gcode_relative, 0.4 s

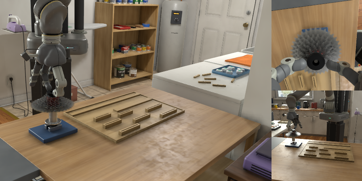R 621 1 161, 0 0 -100, -92 -39 0, 41, tips 0 -34 158, 30 113 167, 0 31 160, -30 113 167. Base. Camera 1655 -3 529, -91 27 -32, 26 96 7

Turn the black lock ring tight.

G91 G1 X1.4 Y-1.3 Z0.2 A0.3 B0.2 C45.1 S41.1
M100 (thumb) 0.0 1.6 -0.2
M100 (index) 0.0 4.1 -4.4
M100 (ring) 0.0 1.5 -0.9
